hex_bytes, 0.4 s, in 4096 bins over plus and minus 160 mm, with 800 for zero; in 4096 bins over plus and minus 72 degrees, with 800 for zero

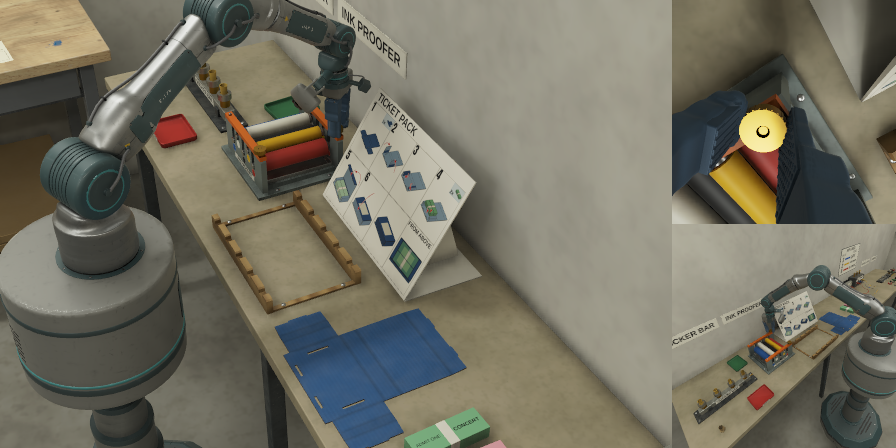R -11 1197 1904, 0 100 -1, -40 0 -92, 27. Base. Camera 1324, 0 61 79, 100 1 0

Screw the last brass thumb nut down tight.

7767CD8028057FAD6EC43800800800
